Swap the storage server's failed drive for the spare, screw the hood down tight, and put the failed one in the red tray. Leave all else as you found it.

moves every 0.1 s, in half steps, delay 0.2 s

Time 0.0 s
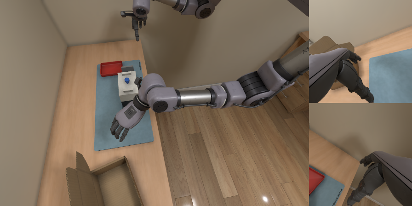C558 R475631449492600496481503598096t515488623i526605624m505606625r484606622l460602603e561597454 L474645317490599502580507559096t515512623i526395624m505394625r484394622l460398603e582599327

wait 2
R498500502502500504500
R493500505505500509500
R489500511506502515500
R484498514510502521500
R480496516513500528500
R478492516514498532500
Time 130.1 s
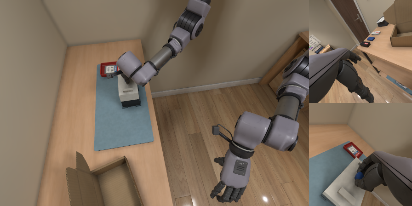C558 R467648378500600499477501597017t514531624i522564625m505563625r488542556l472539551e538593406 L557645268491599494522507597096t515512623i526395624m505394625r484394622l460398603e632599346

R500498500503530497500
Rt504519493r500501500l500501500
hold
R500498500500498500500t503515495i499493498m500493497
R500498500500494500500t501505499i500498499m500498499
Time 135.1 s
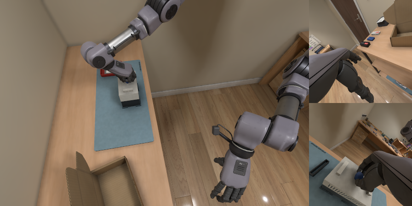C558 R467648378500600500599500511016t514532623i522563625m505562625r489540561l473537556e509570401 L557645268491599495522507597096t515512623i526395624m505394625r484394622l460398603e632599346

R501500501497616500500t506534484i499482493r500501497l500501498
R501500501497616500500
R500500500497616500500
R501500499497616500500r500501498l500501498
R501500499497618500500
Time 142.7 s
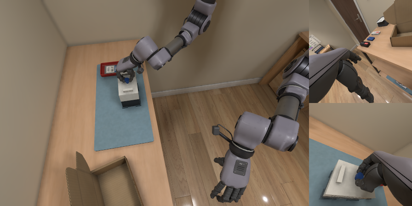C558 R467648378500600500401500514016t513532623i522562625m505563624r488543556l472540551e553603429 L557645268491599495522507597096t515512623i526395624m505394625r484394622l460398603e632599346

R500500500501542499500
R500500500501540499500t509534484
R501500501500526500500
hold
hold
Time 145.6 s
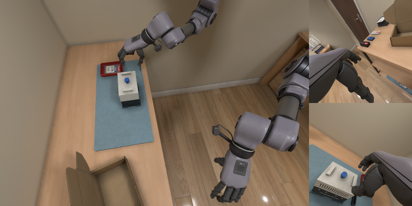C558 R476627389479598497403479488061t515509624i524585625m505585625r489541565l473538558e564604447 L557645268491599495522507597096t515512623i526395624m505394625r484394622l460398603e632599346

R505474541497486514500t500488500i501511500m500512500
R502488520m500507500
R501496507i500502500m500503500
R500500500500500500500
hold
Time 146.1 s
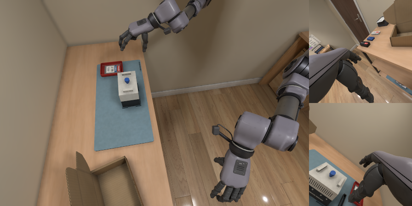C558 R477619401467594491409466475094t515493624i526602625m505602625r489540566l473538559e563596476 L557645268491599495522507597096t515512623i526395624m505394625r484394622l460398603e632599346

hold
hold
hold
hold
hold
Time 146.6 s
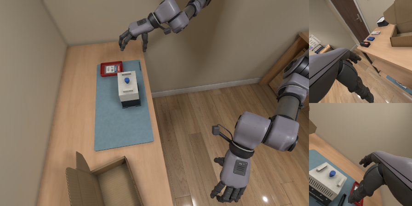C558 R477619401467594491409466475094t515492624i525601625m505602625r489540566l473538559e563596476 L557645268491599495522507597096t515512623i526395624m505394625r484394622l460398603e632599346

hold
hold
hold
hold
hold
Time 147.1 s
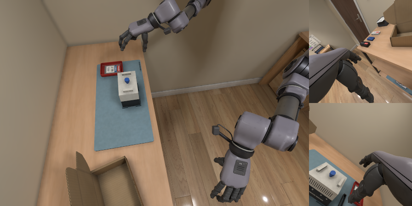C558 R477619401467594491409466475094t515492624i525601625m505602625r489540566l473538559e563596476 L557645268491599495522507597096t515512623i526395624m505394625r484394622l460398603e632599346

done
